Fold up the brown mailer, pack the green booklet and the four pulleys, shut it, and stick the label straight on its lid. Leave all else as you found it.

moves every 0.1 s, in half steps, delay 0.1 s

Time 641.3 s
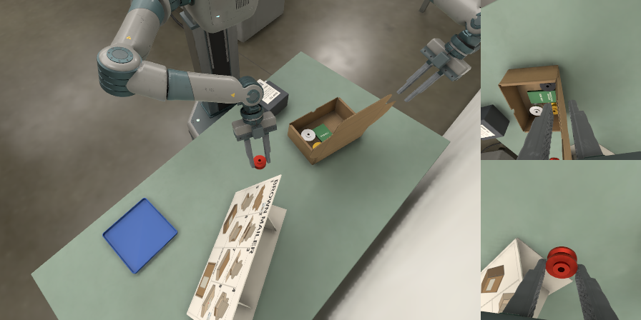C562 R512721368513591461595500532045e424630384 L625693410455588484553512416024e618637499

R620486594500494500500e634492511
R620486594501492499500
R619486593501492499500
R619488593501492499500e629502528
R619488593501492499500e630502535
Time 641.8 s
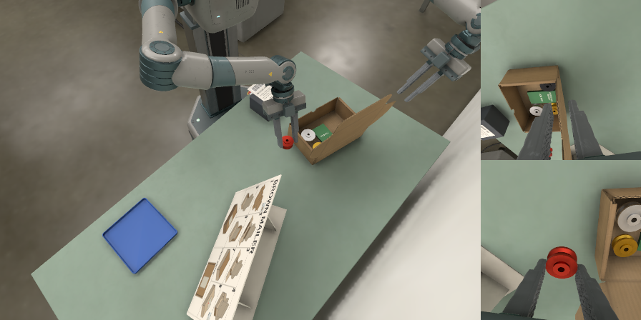C562 R536718386515592463593500537045e449628388 L625693410455588484553512416024e618637499

R619488593499492499500e629500543
R619488593499492499500e627504548
R619488593499490499500e624508554
R619488593500490497500e621512560
R619490593501488499500e619514566
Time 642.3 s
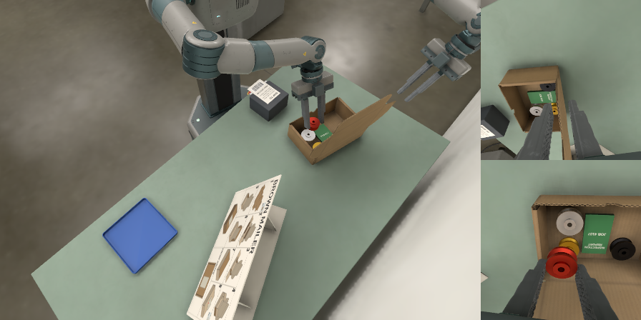C562 R561717404517591463591500542045e475628397 L625693411455588484553512416024e618637499

R617492594501486499500e611514569
R613500590501484499500
R587528571500484497500
R556558549500484497500
R527586524
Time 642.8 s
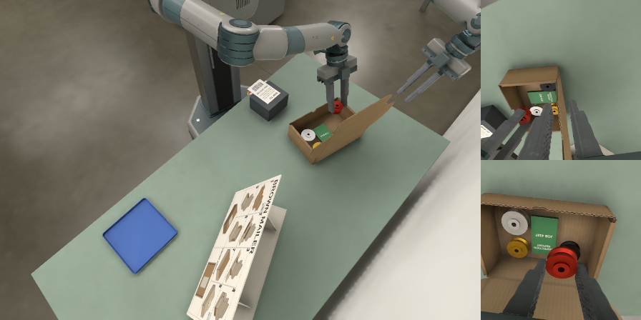C562 R581720420520592465586500551045e493633409 L625693411455588484553512416024e618637499

R509598511e525566512
R500602503e520566510
R497598503e516566509
R496582504
R496560502
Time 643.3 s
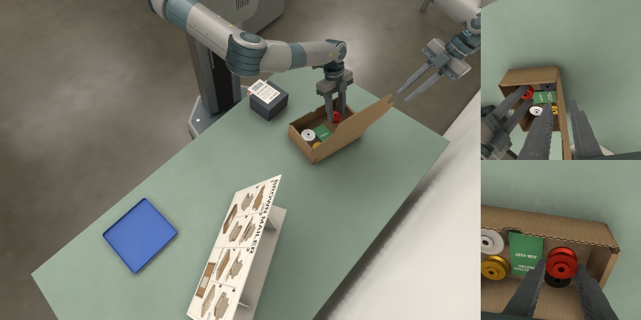C562 R583739421522592466585500553045e496645411 L625693411455588484553512416024e618637499

R496534499
hold
hold
hold
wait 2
R497496500499500501500
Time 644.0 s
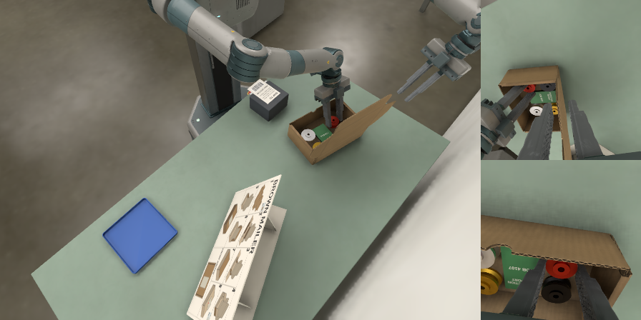C562 R582744421522591466585499553045e497649411 L625693411455588484553512416024e618637499

R494498500
R494498500
hold
hold
hold
R497492500500500500517 L487512502499498499520
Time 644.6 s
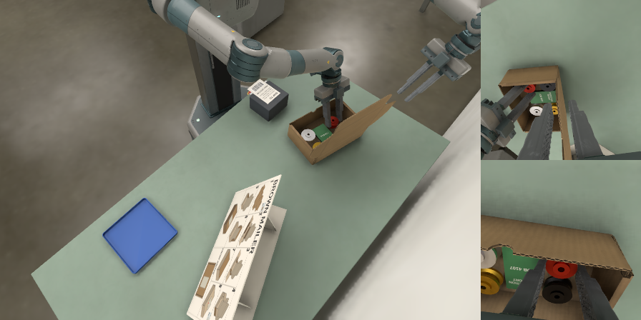C562 R582744421521591466585500553045e497649411 L625693410455588484553512416024e618637499

R497482500 L479528502
R497444500 L473542500e507522504
R497404500 L470546497e503524497
R498370496501500499500 L469548493e498522490
R501358487 L471546493
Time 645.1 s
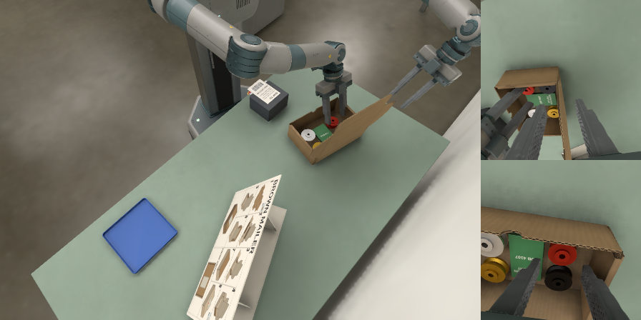C562 R582732420521591465585500553062e495641410 L621701410455588483553511416044e619640501

R506358476503500497500 L479532497
R511360461504500498500e479430494
R516362450506500497500e476434494
R519362447506500497500e477436498
R519364444505500494500e482444499 L496498502
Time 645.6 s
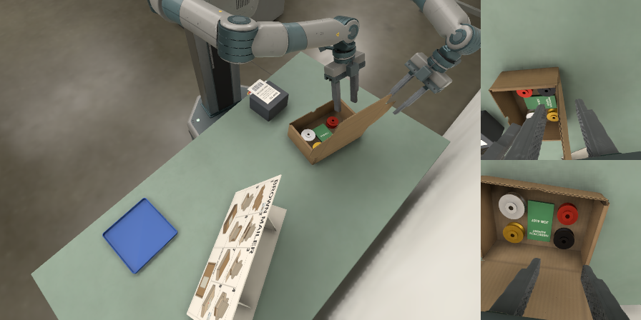C562 R585705413523592468585497553062e490626408 L618705409455588483553511416044e620642502

R517364445505500494500
R517364445
R520366443504498496500
R531376436504498496500
R544396429504500496500
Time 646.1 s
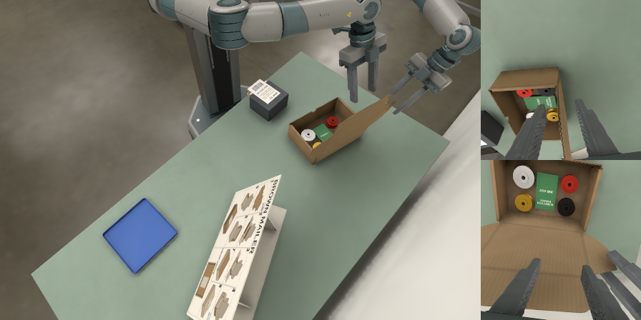C562 R589681403525592471584493553062e487617409 L618705409455588483553511416044e620642502

R559432427503500497500
R571468429
R567494439
R546502458
hold
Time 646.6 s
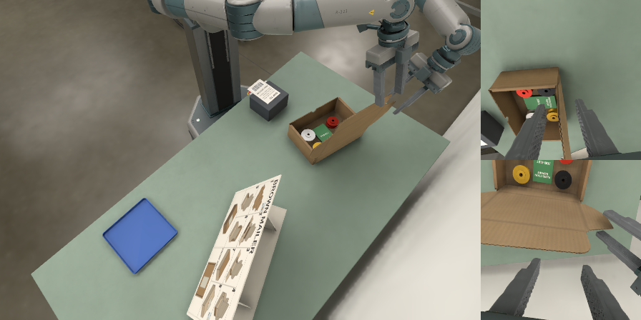C562 R601670389526593474584491553062e498618418 L619705409455588483553511416044e620642502

hold
hold
hold
hold
hold
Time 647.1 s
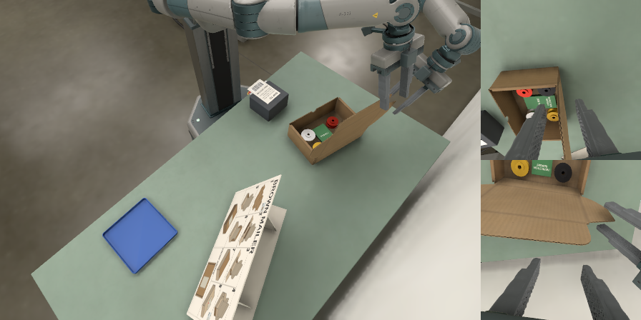C562 R603671387527592473584491553062e502620421 L618705409455588483553511416044e620642502

hold
R494500503 L494496500
hold
hold
hold
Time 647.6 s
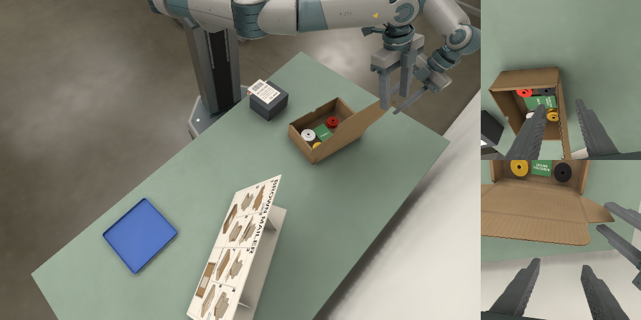C562 R603671387527592473584491553062e502620421 L618705409455588483553511416044e620642502

hold
R489524512500500500483e495508493 L496498502500500500460
R483548525e485514478 L496498502500500500460
R469550542e470508464 L496498502500500500460
R459536557e460500461 L496498502500500500489
R453530566e460496463
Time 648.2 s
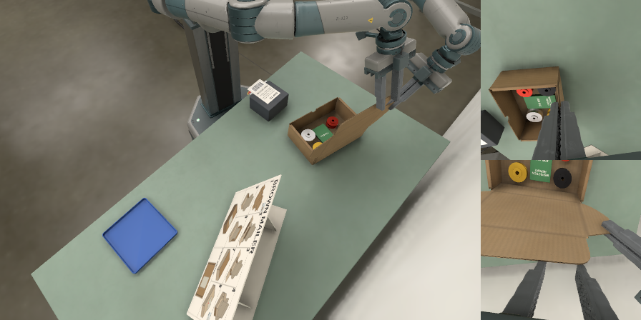C562 R600677392527592472584492553045e497620416 L618705409455588483553511416002e620642502

R453540569e466504469
R460558558e478518474
R469572545e485530478 L499498499
R477582534e496540483
R484588526e501546487
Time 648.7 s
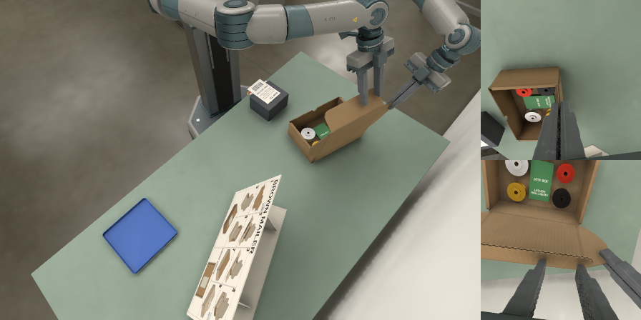C562 R594686402527592472584492554045e491620411 L618705409456588483552510415002e620642502

R488588516
R492576512
R496522502
R494468495503496500500
R485422475504484498500
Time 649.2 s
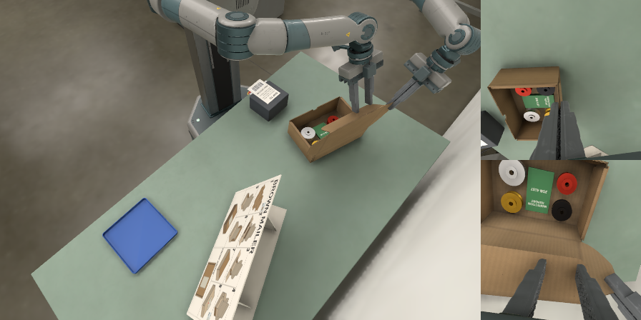C562 R592698404527592472584492554045e491626409 L618705409456588483553511416002e620642501

R471402457503468497500e445464468
R457410447501456496500
R449424443500452494500
R445448447500450494500
R443468450501450496500
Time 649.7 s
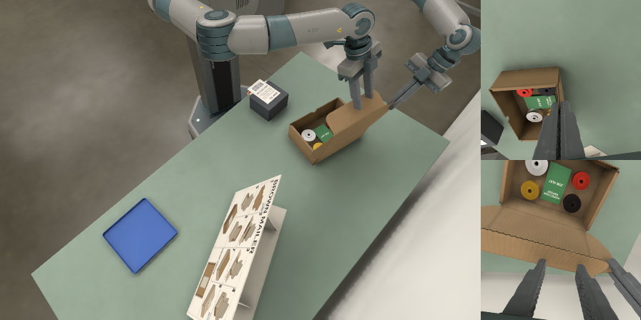C562 R587682396534592480569490572045e480621403 L618705409455588483553511416002e620643502

R440484453500450497500
R439490454500450497500
R437492453501450496500
R436492455501450496500e435530467
R436494455501450496500
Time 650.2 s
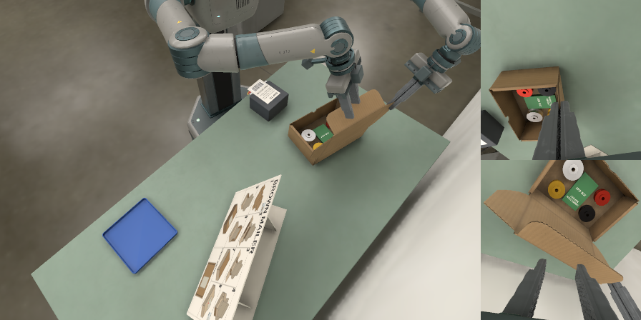C562 R574679385542591495537488592045e461626392 L618705409455588483553511416002e620643502

R436494455500450494500
R436494455500450494500
R436496455498448496500
R439502457498448496500
R442514457500450497500
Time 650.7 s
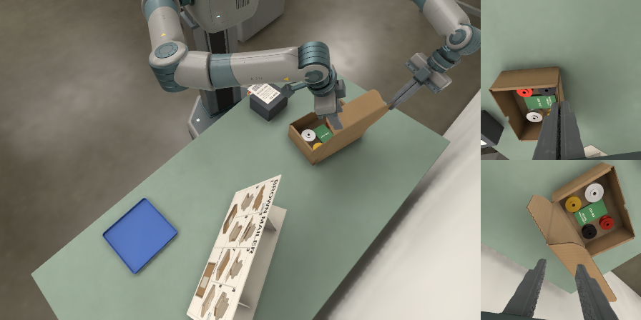C562 R563678377544590508506488599045e452631388 L618705409455588483553511416002e620643502

R447526460501450496500
R452538461501450496500
R455548464500450494500e511540497
R459554465498450496500
R462558468498450496500
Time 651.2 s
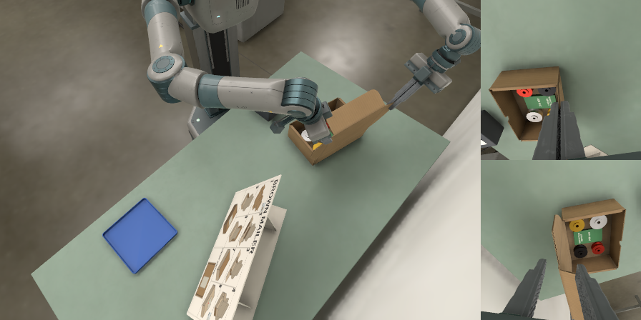C562 R553686368540588525468488594045e449640386 L618705409455588483553511416002e620642502

R466562475498452496500
R480564487500464497500
R494568500499478499500
R511568515
R516564521
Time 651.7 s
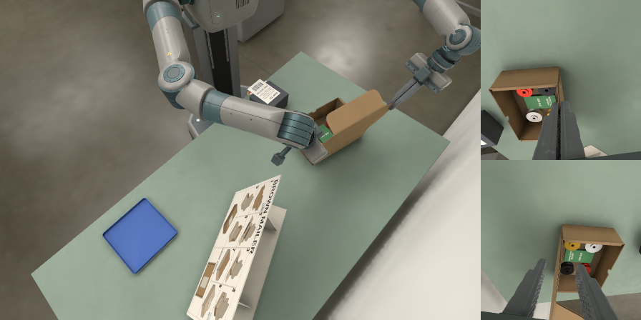C562 R550699365535588534447488584045e453648387 L618705409455588483553511416002e620642502

R514544518
R508524512
hold
hold
hold
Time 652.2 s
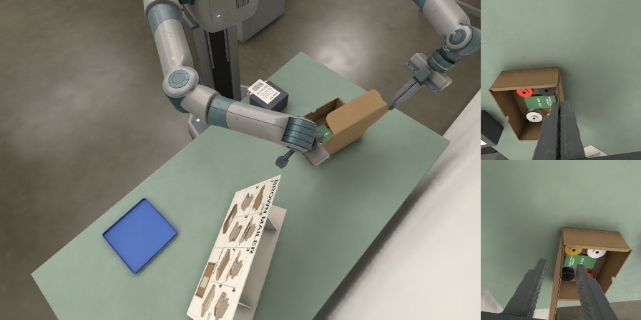C562 R552705367534588533447489584045e454651387 L618705409455588483553511416002e620642502

hold
hold
hold
R497498500 L494498503
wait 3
R496496502500500500460
R496496502500500500460
R497496503500500500460
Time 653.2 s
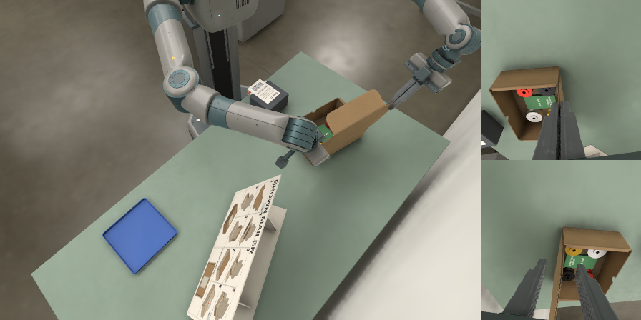C562 R552705367534588533447489584030e455651387 L618705409455588482554510416002e620642502

R497498503500500500486
R497498503500502500500 L494498503500498500500
R497498506499516501500e487496496 L493496507501486499500
R496496510499530501500 L491496510503470497500
R496496516497542503500 L489496515501458496500
